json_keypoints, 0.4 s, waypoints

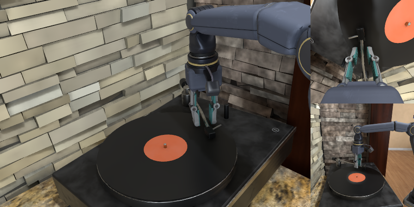R 458 233 167, 0 1 -100, -27 96 0, 26. Camera -136 204 535, 86 21 -47, 18 -98 -11
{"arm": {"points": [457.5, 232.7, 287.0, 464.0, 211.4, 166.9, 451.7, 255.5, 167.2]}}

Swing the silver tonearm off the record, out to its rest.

{"arm": {"points": [457.4, 232.9, 284.9, 461.5, 220.3, 164.8, 454.1, 247.1, 165.0]}}
